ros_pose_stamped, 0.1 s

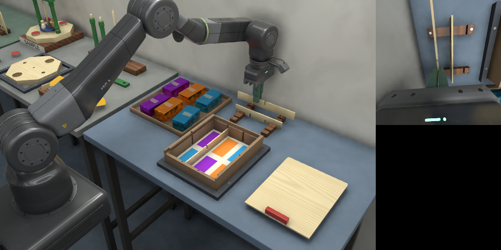R 747 -227 60, 0 0 -100, -100 2 0, 3. Base. Camera -235 -764 768, 61 53 -59, 63 -77 -4
pose: {position: {x: 0.7468, y: -0.2267, z: 0.0603}, orientation: {x: 0.698, y: -0.716, z: -0.001, w: 0.001}}
gripper: {position: 0.0029}
base: {forward: 0.0000, left: 0.0000, turn_left: 0.000}

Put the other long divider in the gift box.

pose: {position: {x: 0.7276, y: -0.2307, z: 0.0943}, orientation: {x: 0.735, y: -0.678, z: -0.002, w: 0.001}}
gripper: {position: 0.0034}
base: {forward: 0.0001, left: -0.0001, turn_left: 0.000}
